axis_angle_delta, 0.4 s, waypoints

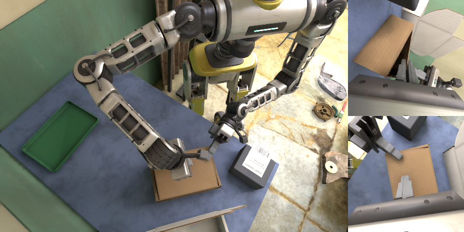R 386 -271 125, -1 42 -91, 100 2 0, 0. L 372 -196 95, 67 -72 -20, 25 -4 97, 4. Base. Camera 525 -372 802, -42 12 -90, 21 98 3

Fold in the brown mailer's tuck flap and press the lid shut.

right position: 3.9 0.2 -1.8; rotation: -0.24 -0.22 -0.95 0.8; gripper: 0.0
left position: 0.0 0.2 -0.1; rotation: -0.94 -0.34 0.07 0.5; gripper: 0.0
base: 0.0 0.0 0.0
